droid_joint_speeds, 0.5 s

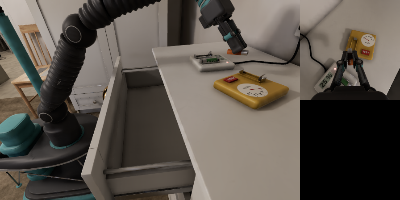R joints 8 32 45 -30 73 44, 765 -209 294, 41 -53 -74, -78 -62 2, 13. Torso joints 143. Camera 502 -587 409, 4 82 -57, 99 -9 -6

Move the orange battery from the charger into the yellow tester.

[0.02, 0.29, -0.41, -0.29, 0.25, 0.42, 0.93, 0.000]
